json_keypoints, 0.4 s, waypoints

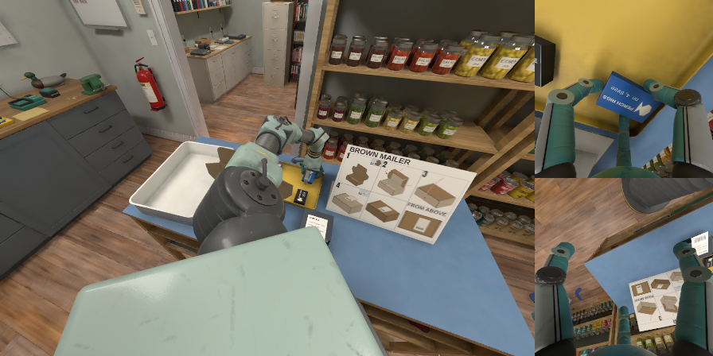R 452 -32 425, 0 0 -100, 0 100 0, 142, tips 0 -82 147, 71 41 147, -71 41 147. L 423 638 20, 0 0 -100, -31 95 0, 67, tips 0 40 148, 35 -20 147, -38 -22 148. Base. Head 75 47. Camera 48 80 699, 18 66 -73, 96 -27 0
{"right": {"points": [452.3, -32.0, 544.5, 451.7, -113.1, 424.6, 452.2, 49.0, 424.5], "thumb": [0.0, -81.8, 146.7], "index": [70.7, 40.8, 146.7], "middle": [-70.7, 40.8, 146.7]}, "left": {"points": [422.4, 638.3, 139.9, 409.2, 679.7, 20.0, 436.5, 597.2, 19.9], "thumb": [0.0, 40.1, 147.9], "index": [35.3, -20.2, 146.9], "middle": [-37.8, -21.8, 147.9]}, "base": [0.0, 0.0, 0.000], "head": [1.301, 0.820]}

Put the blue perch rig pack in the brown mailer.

{"right": {"points": [452.0, -31.9, 544.6, 451.5, -112.9, 424.5, 452.0, 49.2, 424.6]}, "left": {"points": [421.5, 638.2, 139.1, 411.2, 670.1, 19.2, 432.2, 606.6, 19.1], "thumb": [0.0, 24.1, 147.3], "index": [34.4, -19.5, 146.8], "middle": [-32.0, -19.2, 149.5]}, "base": [-0.1, 0.0, 0.000]}
